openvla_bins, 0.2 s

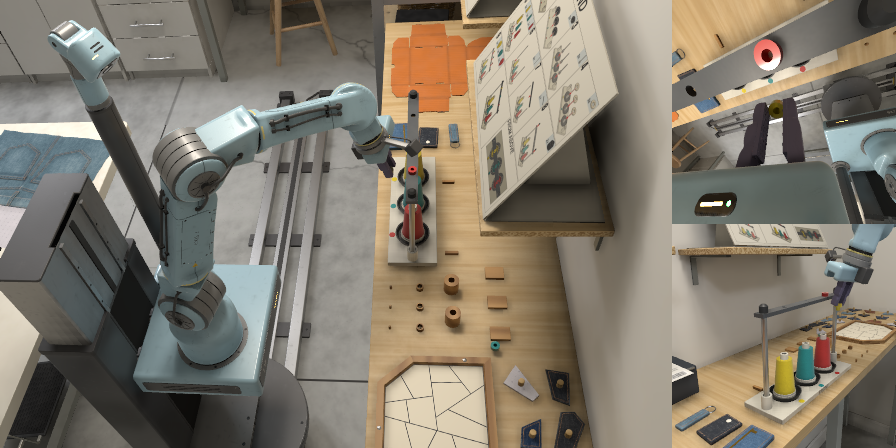R 109 -112 1315, 41 55 73, -23 83 -50, 16. Base. Camera 1169, -10 -63 -77

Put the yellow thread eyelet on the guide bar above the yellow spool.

134 91 137 128 125 128 1 128 128 128
